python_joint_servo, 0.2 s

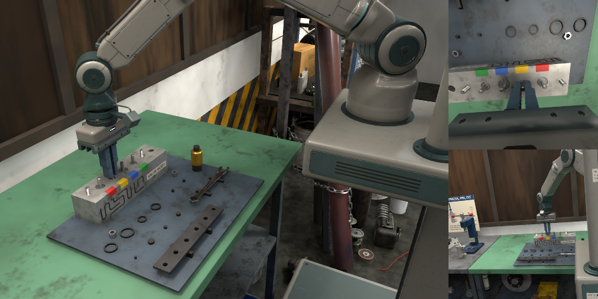R joints -36 57 5 74 -4 49 40, 552 404 92, -1 0 -100, -1 100 0, 6. Torso joints 591. Base. Camera -16 968 556, 40 -79 -47, -89 -45 0
arm.servo_j([-0.620, 0.989, 0.080, 1.295, -0.070, 0.860, 0.705])
arm.gripper.move(0.006)
torso.move(0.591)
base.move(0.000, 0.000, 0.000)

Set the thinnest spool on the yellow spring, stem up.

arm.servo_j([-0.622, 0.989, 0.079, 1.295, -0.071, 0.860, 0.706])
arm.gripper.move(0.038)
